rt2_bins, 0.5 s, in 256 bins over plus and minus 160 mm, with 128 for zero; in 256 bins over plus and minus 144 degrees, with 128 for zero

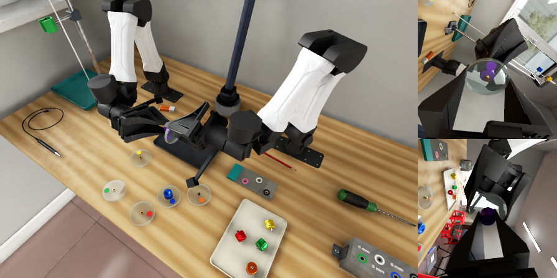R 333 -4 186, 1 100 1, -34 0 94, 24. L 338 18 187, -3 -100 1, 37 -1 93, 69. Camera 618 312 634, -53 -35 -77, -54 84 -1

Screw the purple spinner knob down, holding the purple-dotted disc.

0 127 128 130 128 150 129 119 130 128 129 128 107 128 55
